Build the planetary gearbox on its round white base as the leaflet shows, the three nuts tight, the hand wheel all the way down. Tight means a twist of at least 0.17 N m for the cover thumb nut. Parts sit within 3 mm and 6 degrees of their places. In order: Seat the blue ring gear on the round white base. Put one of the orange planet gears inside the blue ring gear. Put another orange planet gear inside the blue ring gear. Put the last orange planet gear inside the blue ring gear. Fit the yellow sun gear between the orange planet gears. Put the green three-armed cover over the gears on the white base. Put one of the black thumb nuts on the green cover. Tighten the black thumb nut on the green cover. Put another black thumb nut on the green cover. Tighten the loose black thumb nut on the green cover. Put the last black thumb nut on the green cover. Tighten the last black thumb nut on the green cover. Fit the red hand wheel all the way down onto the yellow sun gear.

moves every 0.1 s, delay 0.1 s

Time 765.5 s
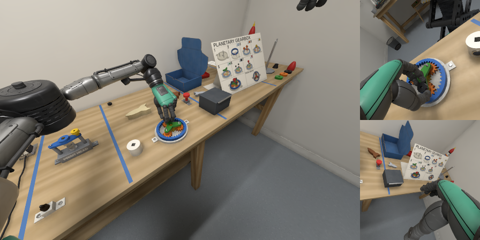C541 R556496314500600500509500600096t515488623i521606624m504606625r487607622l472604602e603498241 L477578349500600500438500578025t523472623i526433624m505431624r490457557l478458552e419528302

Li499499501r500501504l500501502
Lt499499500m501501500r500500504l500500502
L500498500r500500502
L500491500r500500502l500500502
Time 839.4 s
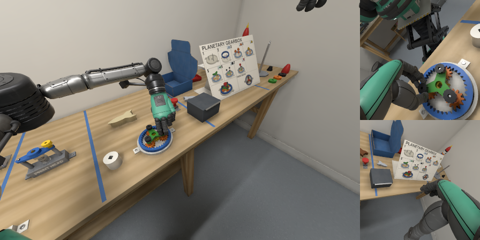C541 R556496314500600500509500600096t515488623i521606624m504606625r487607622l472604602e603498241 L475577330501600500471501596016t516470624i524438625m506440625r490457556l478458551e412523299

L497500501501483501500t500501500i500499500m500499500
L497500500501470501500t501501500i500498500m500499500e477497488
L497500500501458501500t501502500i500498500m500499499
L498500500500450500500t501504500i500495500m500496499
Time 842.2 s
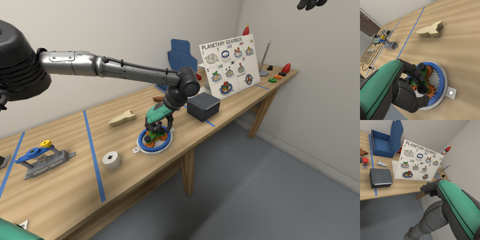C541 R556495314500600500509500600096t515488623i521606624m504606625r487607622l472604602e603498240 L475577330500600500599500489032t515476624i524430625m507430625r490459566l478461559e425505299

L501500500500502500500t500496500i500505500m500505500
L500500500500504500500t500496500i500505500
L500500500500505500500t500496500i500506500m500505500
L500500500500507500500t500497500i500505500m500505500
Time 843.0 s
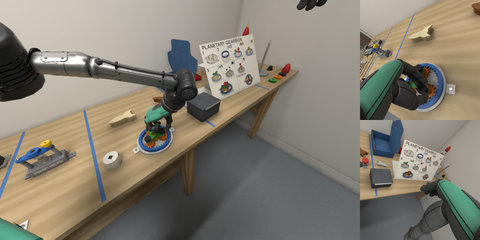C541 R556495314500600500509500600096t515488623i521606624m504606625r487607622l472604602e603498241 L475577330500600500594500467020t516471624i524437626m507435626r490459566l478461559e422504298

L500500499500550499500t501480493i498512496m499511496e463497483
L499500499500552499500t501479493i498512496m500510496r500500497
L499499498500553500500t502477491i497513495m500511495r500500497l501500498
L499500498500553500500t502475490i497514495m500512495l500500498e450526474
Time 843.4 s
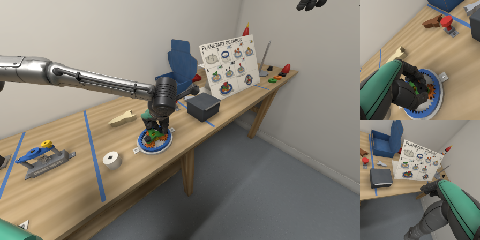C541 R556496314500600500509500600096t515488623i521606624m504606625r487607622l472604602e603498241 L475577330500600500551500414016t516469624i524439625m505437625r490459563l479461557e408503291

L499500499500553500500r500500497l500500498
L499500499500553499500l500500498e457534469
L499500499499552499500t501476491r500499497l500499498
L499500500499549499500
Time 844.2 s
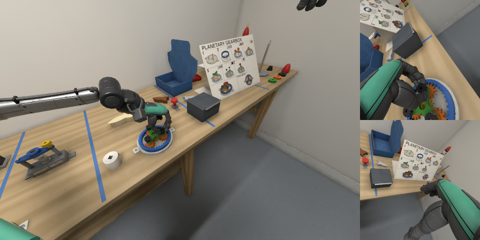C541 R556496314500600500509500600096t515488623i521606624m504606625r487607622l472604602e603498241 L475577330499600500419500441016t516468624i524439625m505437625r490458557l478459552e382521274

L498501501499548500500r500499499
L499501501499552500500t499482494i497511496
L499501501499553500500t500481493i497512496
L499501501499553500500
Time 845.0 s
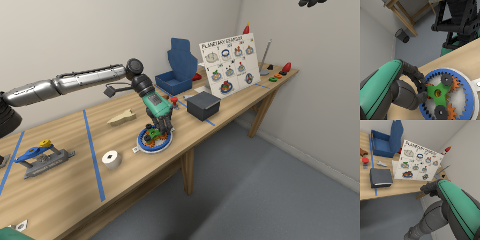C541 R556495314500600500509500600096t515488623i521606624m504606625r487607622l472604602e602497241 L474576330501600501433500575016t515468624i525438625m506436625r490457556l478458551e401523293

L500500501499528501500t501478491i497514495
Lt501476491m500513494
L499500500
hold
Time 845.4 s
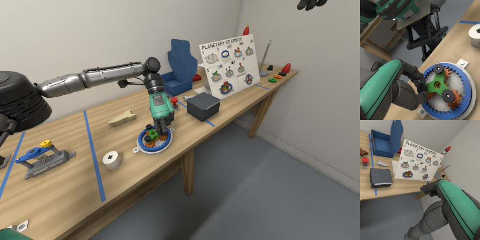C541 R556495314500600500509500600096t515488623i521606624m504606625r487607622l472604602e602498241 L474577330501600500471500596016t515468623i524439625m506437625r490457556l478458551e411522299

L500500500500499501500t501484495i498509497m500509497
L500500500500496501500t501496499i500502499m500502499
L500500500500490500500t501500500i500499500m500499500
L499500500500478500500t500501500i500499500m500499500
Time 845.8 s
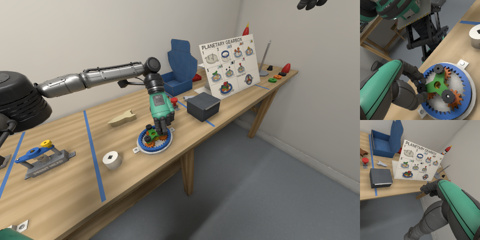C541 R556495314500600500509500600096t515488623i521606624m504606625r487607622l472604602e602498241 L474577330500600500469500595017t515469624i525438625m506436625r490457556l478458551e411522299

L499500500500465500500t500502500i500498500m500498500e473500485
L500500500501455500500t501502500i500498500m500498500
L500500499501449500500t501505500i499493500m500495500r500501502l500501501e462497473
L500500499500446499500i499493500r500502506l501503503
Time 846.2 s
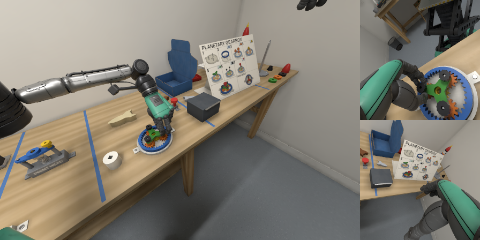C541 R556496314500600500509500600096t515488623i521606624m504606625r487607622l472604602e603498241 L474577330499600500430499571022t515471624i525435625m506433625r490457556l478458551e401523293

L500499499500446499500t500504500i499495500m500498500r500501504l501502505
L500499499501447499500i499499500r500501503
L501498498501449500500r500501505l500500502
L501498498501452499500i500501500l500500502e483496479
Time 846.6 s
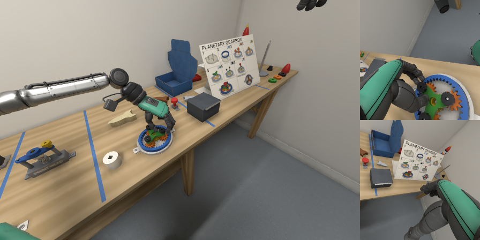C541 R556496314500600500509500600096t515488623i521606624m504606625r487607622l472604602e603498241 L474577330499600500400499501032t515476624i524429626m506430625r490459560l479461555e387523280

L501499499501454499500r500500504
L502499499500455499500l500500502
L501499499500455500500
Re500500500 L501499500500454501500r500500501l501500502e508498511
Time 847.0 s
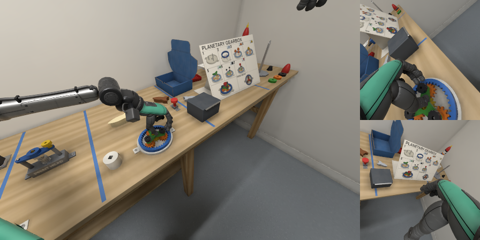C541 R556496314500600500509500600096t515488623i521606624m504606625r487607622l472604602e603498241 L474577330500600500422500438032t515476624i524430625m506430625r490460565l478461557e382522274

L501499501500450501500
L501500501500447500500
L501499501501446500500e536483534
L501500501501445501500
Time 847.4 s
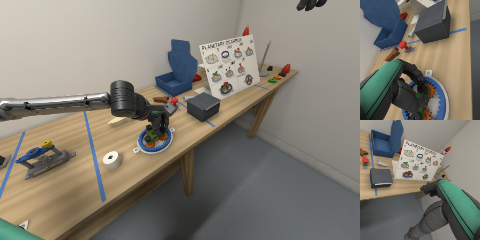C541 R556496314500600500509500600096t515488623i521606624m504606625r487607622l472604602e603498241 L475577330501600499482499402031t515476624i524430625m506430625r490460566l479461559e388520281

L500500501500445502500e548480534
L500500501499445501500
L500499500500445501500e548489524
L500500499499446502500e547483518
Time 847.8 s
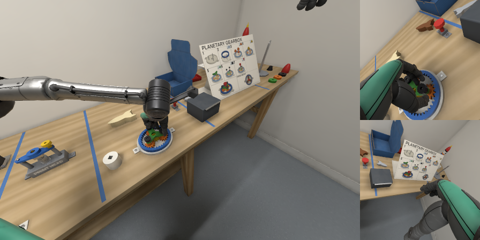C541 R556496314500600500509500600096t515488623i521606624m504606625r487607622l472604602e603498241 L475577330501600500557500418031t515476624i524430625m506430625r490460566l479461559e406513294

Re500499499 L500499500499446502500e546476510
L501498501500454501500e537477504
L500499500500474501500
L500498500500491500500
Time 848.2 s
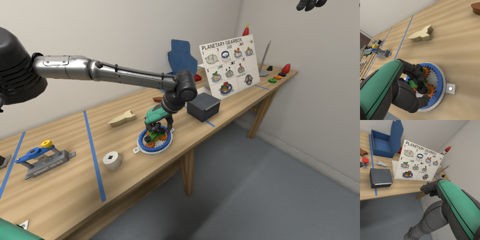C541 R556496314500600500509500600096t515488623i521606624m504606625r487607622l472604602e603497240 L475577330500600500598500479031t515476624i524430625m506430625r490460566l479461559e424505299

hold
hold
L500500500499502500500t500497501i500505500m500505500
Lt500491501
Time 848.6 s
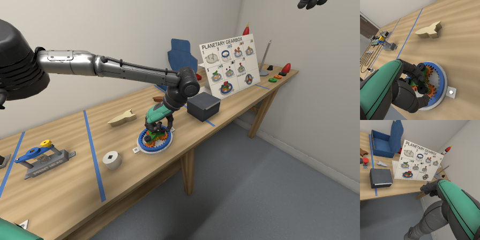C541 R556495314500600500509500600096t515488623i521606624m504606625r487607622l472604602e603497240 L475577330500600500599500487031t515476624i524430625m506430625r490460566l479461559e425504299

L500500500500503500500t500496500i500506500m500505500
L500500499500505500500t500494500i500506500m500505500
L500499499500508500500t500495498i500502499m500502499e497494497
L500499499500512500500t501486496i499505498m500505497r500500497l500500498
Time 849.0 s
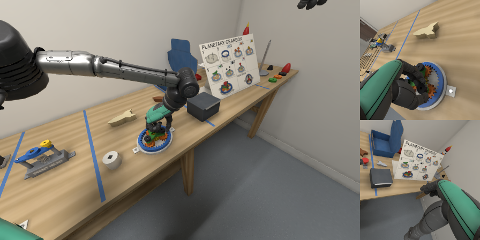C541 R556495314500600500509500600096t515488623i521606624m504606625r487607622l472604602e603497240 L475577330500600500598500482020t515471625i524436626m506435626r490460566l479461559e425504299

L500499499500523500500t501480493i498508497m500508496
L499500499500535500500i498509497m500509496r500500497l501500497
L499499500500547500500t501479493i498510497m500510497r500500497e468495486
L499499499500555500500t501478492i499511496m500510496r500500497l501499498
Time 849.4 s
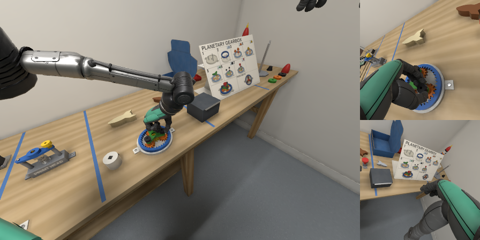C541 R556496314500600500509500600096t515488623i521606624m504606625r487607622l472604602e602498240 L475577330500600500587500451017t516468624i523437625m506436625r490460564l479461557e420503297

L499499499500558499500t501475490i499512496m500511495r500500497l500500498
L499500499499558499500t501473489m500512495r500500497l500500498e443523473
L499500499500558500500l500500498
L499499499500558500500t501474490r500499497l500499498
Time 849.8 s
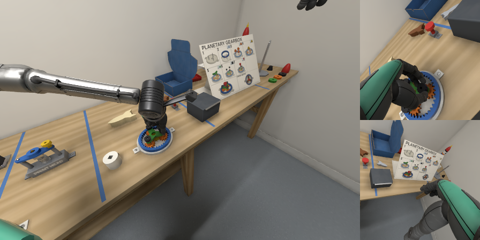C541 R556495314500600500509500600096t515488623i521606624m504606625r487607622l472604602e603497240 L475577330500600499524499403016t516468624i524438625m506437625r490460560l479460554e400506288

L499499499500554499500i497512496l500499498
L499500500500550499500
L499500500500547499500t501475490r499499499l500499499e484513483
L499500500500544499500
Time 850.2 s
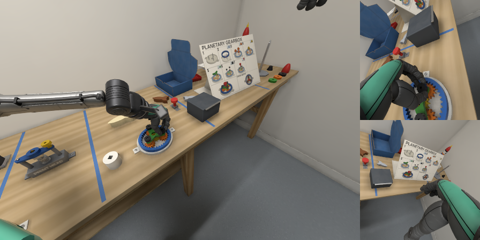C541 R556495314500600500509500600096t515488623i521606624m504606625r487607622l472604602e603497240 L475577330499600500448499415016t516468624i524437625m506436625r490459557l479459552e384517276

Re500500500 L499500501500543499500e498513500
L499500501499544499500r500499499l500499499
L499500501499546499500e509515514
L499501501499548500500
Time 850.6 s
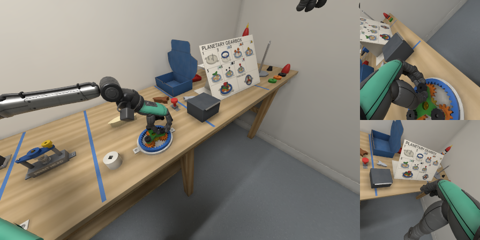C541 R556496314500600500509500600096t515488623i521606624m504606625r487607622l472604602e603498240 L474577330499600500407499464016t516468624i524437625m506436625r490458557l478458551e383522276

L499501501499553500500
L499500501499557500500
L500501501499559500500
L500501501500559500500
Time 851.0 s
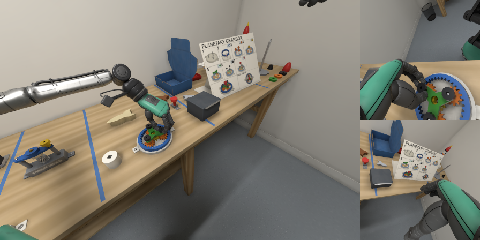C541 R556495314500600500509500600096t515488623i521606624m504606625r487607622l472604602e602497240 L474576330500600500407500538016t516468624i524437625m506436625r490458556l478458551e392524286

L500500500500559501500e546497529
L500500500499550501500e541493522
L500500500499528501500
hold
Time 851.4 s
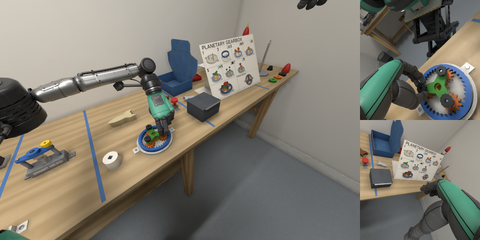C541 R556495314500600501509499600096t515488623i521606624m504606625r487607622l472604602e602497240 L474577330501600500464500593016t516468624i524437625m506436625r490458556l478458551e410524298

hold
hold
L499500500501497501500t501485495i499507498m500508497r500499500
L499500500501492501500t500497500i500501500m500501500r500499500
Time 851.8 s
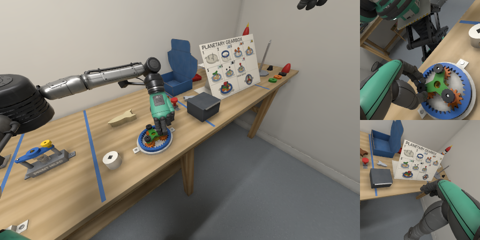C541 R556495314500600500509500600096t515488623i521606624m504606625r487607622l472604602e603497240 L474577330500600500471501596016t515468624i524437625m506436625r490458556l478458551e412524299

L499500499500480500500t500501500i500499500m500499500r500501500
L499500499500468500500t501501500i500498500m500499500r500501500e476499487
L499501500500457500500t501501500i500498500m500498500
L500500500501449500500t501502500i500497500m500498500
